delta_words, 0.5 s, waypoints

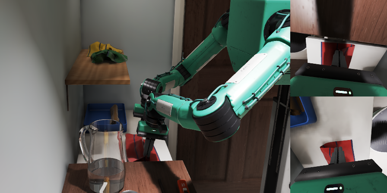R -1 571 1309, -19 98 -2, 98 19 9, 3. L 20 571 1106, -19 98 -2, -98 -19 -11, 2. Base. Camera 618, 1 30 96, 100 -2 0

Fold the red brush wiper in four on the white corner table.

R right 11 down 13 tipright 3 open 1 L right 11 down 14 away 1 tipright 3 open 1 B500500500
